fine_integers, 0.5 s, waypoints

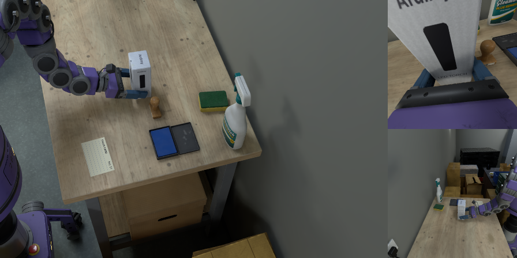R 588 233 53, 94 0 -35, 0 -100 0, 78. Base. Camera 430 -755 1347, 19 51 -84, 97 -25 6
58782,23326,5255,-25766,1,-17916,7797,0,0,0

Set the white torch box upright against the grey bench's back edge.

58796,23277,5291,-25759,8,-17926,7224,2008,6400,346
